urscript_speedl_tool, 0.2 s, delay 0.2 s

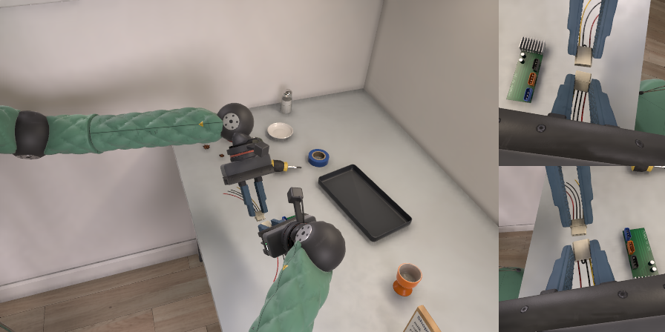R 49 699 560, -37 61 70, 88 0 47, 22. L 24 698 610, 26 73 -64, -93 0 -38, 20. Camera 804, 0 68 74, 100 -1 0

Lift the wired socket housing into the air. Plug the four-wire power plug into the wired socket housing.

speedl(in_tool([0.000, 0.000, 0.000, 0.00, 0.00, 0.00]), a=5) # right
rq_move(255) # right
speedl(in_tool([0.012, -0.001, 0.014, 0.04, 0.03, -0.03]), a=5) # left
rq_move(255) # left
